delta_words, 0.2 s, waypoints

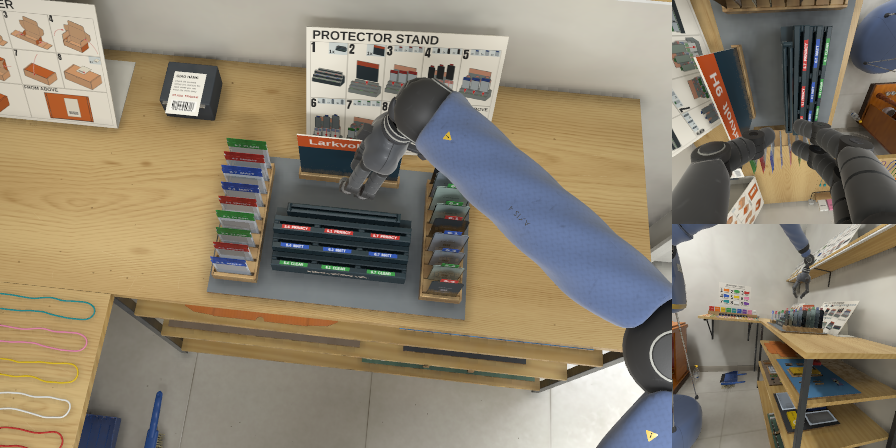R 36 1076 515, -35 94 0, -20 -7 -98, 22, tips 0 -23 177, 15 21 178, -15 21 178. Base. Camera 2200, 0 93 36, 100 0 0

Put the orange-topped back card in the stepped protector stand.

R down 8 away 54 tipaway 1 ccw 3 tipleft 4 open 1t500500500i500500500m500500500 B500500500
